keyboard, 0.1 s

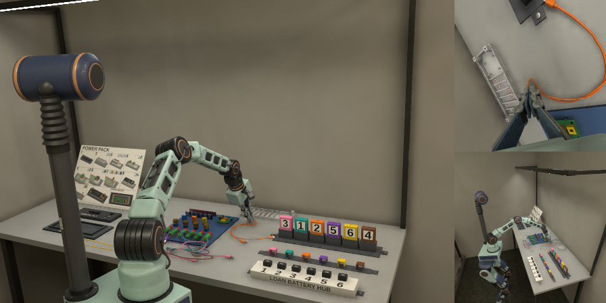R 51 761 1771, 27 90 34, -56 43 -71, 0. Base. Camera 1644, -2 26 97, 100 6 0

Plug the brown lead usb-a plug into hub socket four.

> f1 z11
